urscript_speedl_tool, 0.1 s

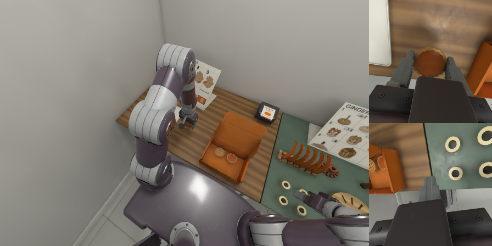R 483 667 63, -9 88 47, 82 33 -46, 0. L 23 705 441, 2 100 7, 83 2 -56, 57. Base. Camera 838, 0 84 54, 100 0 0

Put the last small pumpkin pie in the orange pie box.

speedl(in_tool([0.000, 0.000, 0.000, 0.00, 0.00, 0.00]), a=5) # right
rq_move(255) # right
speedl(in_tool([-0.141, 0.229, 0.007, 0.00, 0.00, 0.00]), a=5) # left
rq_move(107) # left
set_base([0.000, 0.000, 0.00])
